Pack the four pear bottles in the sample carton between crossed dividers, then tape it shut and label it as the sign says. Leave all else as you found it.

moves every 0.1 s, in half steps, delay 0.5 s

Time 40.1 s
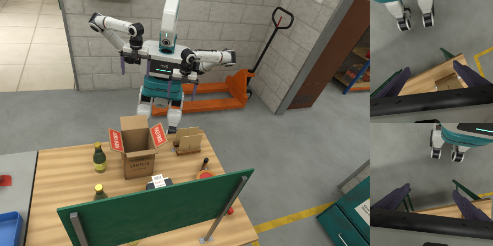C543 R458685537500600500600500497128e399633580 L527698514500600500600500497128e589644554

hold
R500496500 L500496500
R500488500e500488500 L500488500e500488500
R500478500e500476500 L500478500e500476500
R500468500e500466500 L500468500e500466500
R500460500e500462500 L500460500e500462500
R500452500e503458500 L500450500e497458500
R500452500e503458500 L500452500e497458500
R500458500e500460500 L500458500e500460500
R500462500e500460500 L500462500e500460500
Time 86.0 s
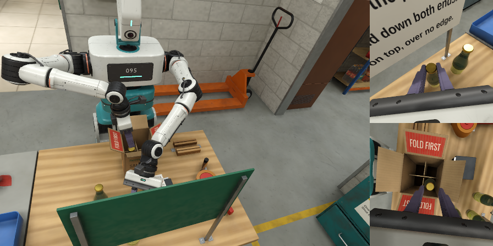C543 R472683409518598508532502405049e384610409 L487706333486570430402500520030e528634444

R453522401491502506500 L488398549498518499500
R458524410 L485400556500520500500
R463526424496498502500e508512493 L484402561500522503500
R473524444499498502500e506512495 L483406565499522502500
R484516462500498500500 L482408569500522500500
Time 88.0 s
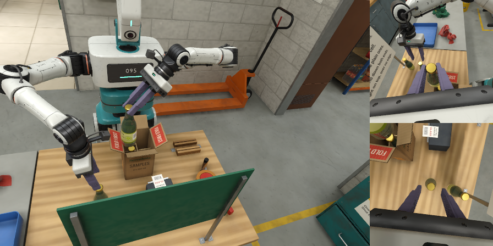C543 R450688363516598506532500405059e380621405 L469639411439571465450501587030e568608480

hold
hold
hold
L500522500
R500502500 L500546500499502502500
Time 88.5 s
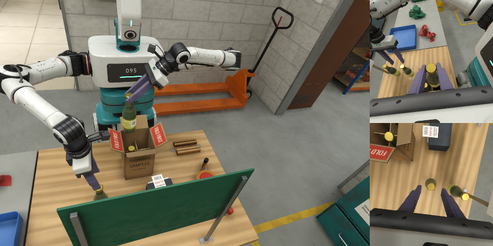C543 R450688363516599506532500405059e380621405 L466642428433571477468500595030e572612483

R500520500 L500560500
R502540501500500500497 L500566500
R502548501 L497570500e505520496
R502548501 L496566502e502514497
R502544501 L498558503
R503540500 L499552504
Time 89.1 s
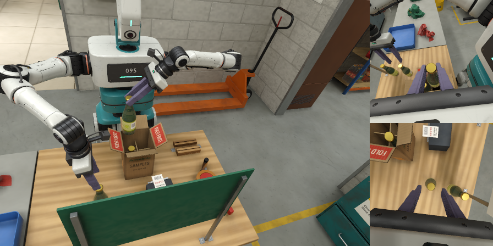C543 R450689363516598506532500405059e380621405 L466649428433570477469501595030e574617483

R504536501 L500544503
R503530502500500500460 L500540500
R502518501500500500460 L500548500
R500506500498500499465 L503560500
L504570498
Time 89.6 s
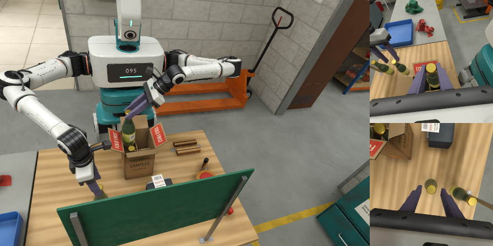C543 R451702363516599506532500405056e380627404 L465668428433570477469501595030e576622482

R501504498500500500500 L502576497e499526489
L501574498
L503568500
L503552500
R500500500 L501534498
